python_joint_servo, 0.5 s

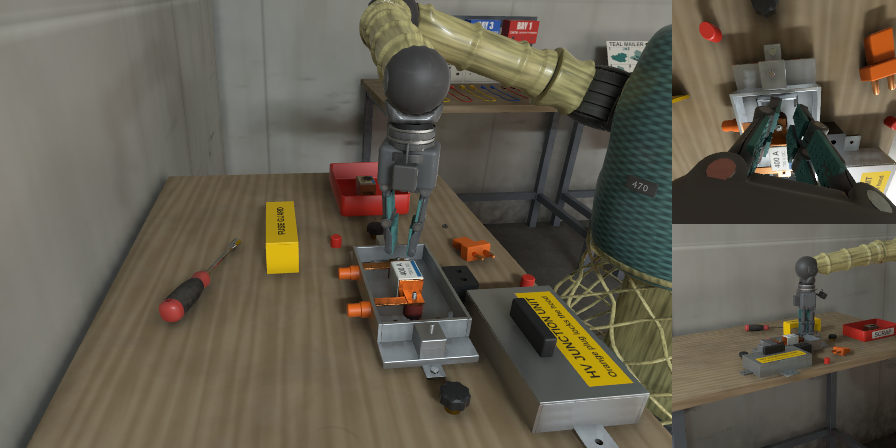R joints 111 28 75 99 -72 -82 17, 738 -13 71, 0 0 -100, -76 65 0, 19. Torso joints 494. Base. Camera 1116 522 409, -40 -80 -44, -90 44 2
arm.servo_j([1.939, 0.497, 1.305, 1.722, -1.263, -1.439, 0.295])
arm.gripper.move(0.019)
torso.move(0.494)
base.move(0.000, 0.000, 0.000)

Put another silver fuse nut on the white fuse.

arm.servo_j([1.991, 0.663, 1.330, 1.988, -1.258, -1.461, 0.188])
arm.gripper.move(0.044)
